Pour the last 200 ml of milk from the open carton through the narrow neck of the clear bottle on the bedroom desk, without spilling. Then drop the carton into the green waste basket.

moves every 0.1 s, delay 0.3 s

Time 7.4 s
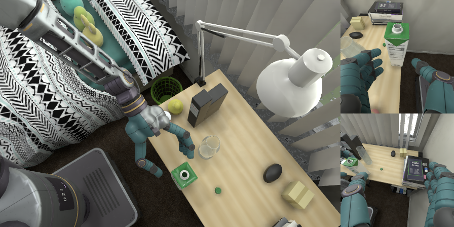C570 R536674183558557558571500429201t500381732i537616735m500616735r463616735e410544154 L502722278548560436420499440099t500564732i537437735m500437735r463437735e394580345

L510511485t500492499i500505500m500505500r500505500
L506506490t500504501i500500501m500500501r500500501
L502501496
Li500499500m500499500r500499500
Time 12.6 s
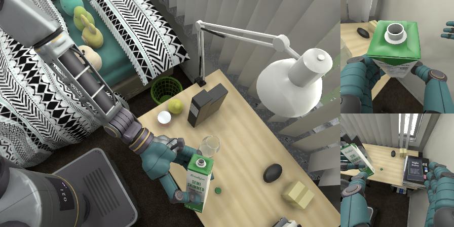C570 R537674183558557558571500429201t500381732i537616735m500616735r463616735e410544154 L524708256574540446471447420061t500545732i537462734m500455734r463454735e401591350

L508492501487489507500
L511492503486490507500e505506501
L513491504485490506500e504510505
L514491506484490506500e503514508
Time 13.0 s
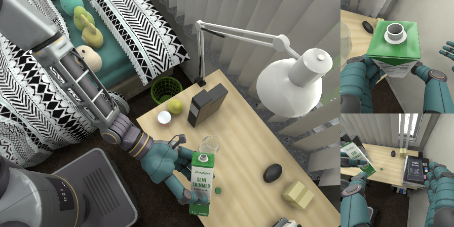C570 R537674183558557558571500429201t500381732i537616735m500616735r463616735e410544154 L527706255578539452491431429061t500545732i537461734m500455734r463453735e402590348

L515491507484490506500e503516509
L516490507484490505500
L515491506484490505500
L515491507484490505500
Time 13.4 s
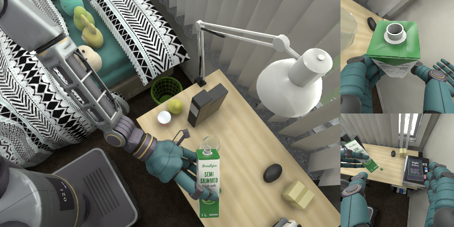C570 R537674183558557558571500429201t500381732i537616735m500616735r463616735e410544154 L533704257581538455508417445061t500545731i537461734m500455734r463453735e403593349

L515491507485490505500
L513491505486491505500
L511492504488493504500
L507494503492495503500
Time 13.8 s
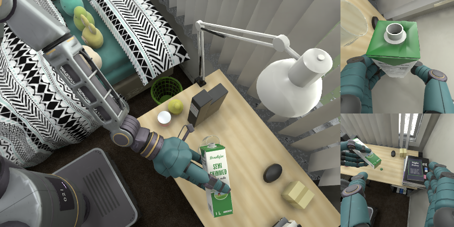C570 R537674183558557558571500429201t500381732i537616735m500616735r463616735e410544154 L540702260584535459522408468061t500545731i537461734m500455734r463453735e404598353

L504495503495496501500
L501495501497498500500
hold
Lt500486497m500511498r500510498
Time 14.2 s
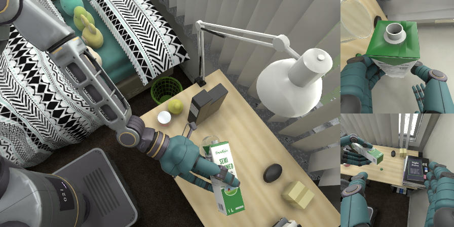C570 R537674183558557558571500429201t500381732i537616735m500616735r463616735e410544154 L545700262586534462531406486061t500545731i537461734m500455734r463453735e405602354

hold
hold
hold
hold
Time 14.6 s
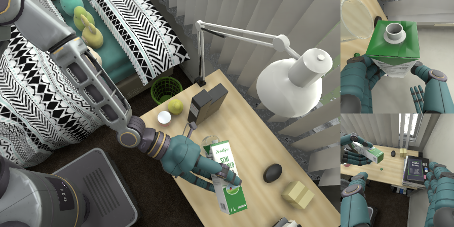C570 R537674183558557558571500429201t500381732i537616735m500616735r463616735e410544154 L546699262586534463532406489061t500545732i537461734m500455734r463453735e405602355

L498496500
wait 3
L499496500498499499500
L501495500497499498500
L502494501494498497500
L503492501492498496500
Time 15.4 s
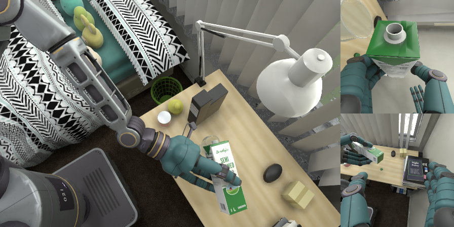C570 R537674183558557558571500429201t500381732i537616735m500616735r463616735e410544154 L546699262586534463532406489061t500545732i537461734m500455734r463453735e405602354

L504491501490497495500e502531515
L505491501490497495500
L504492500491498495500
L502493501493498495500t500484496i500507498m500510498r500509498
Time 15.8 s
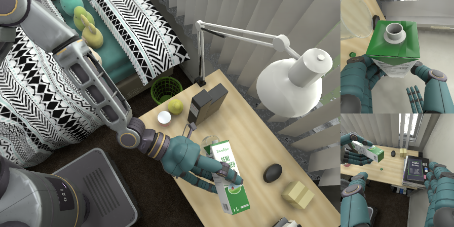C570 R537674183558557558571500429201t500381732i537616735m500616735r463616735e410544154 L547698262588528463529404497061t500545732i537461734m500455734r463453735e405608358

L501493501494498496500
L500494501496498497500
L500495501497499498500
L499495500498499498500
